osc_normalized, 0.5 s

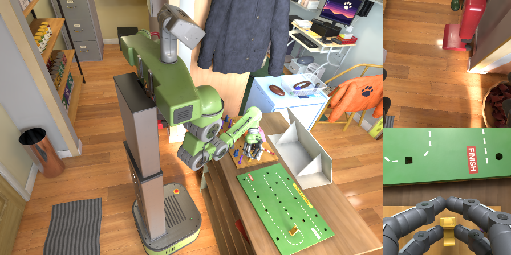R 471 -188 82, -8 -41 -91, -98 19 0, 0, tips 18 -8 146, 18 6 145, -18 14 147, -18 -11 147. L 139 679 314, 8 49 -87, 99 -17 0, 126, tips 18 74 147, 18 -74 147, -18 -74 147, -18 74 147. Base. Camera -280 -704 1093, 38 61 -70, 88 -47 6

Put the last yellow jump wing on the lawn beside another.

[-0.005, -0.511, 0.146, 0.003, -0.001, 0.014, 1.00, 0.000, 0.000, 0.000, 0.000, 0.000, 0.000, 0.000, 0.000, 0.000, 0.000, 0.000, 0.000, 0.000, 0.000, 0.000, 0.000, 0.000, 0.000, -1.00, 0.000, 0.000, 0.000, 0.000, 0.000, 0.000, 0.000, 0.000, 0.000, 0.000, 0.000, 0.000, 0.000, 0.000, 0.000]
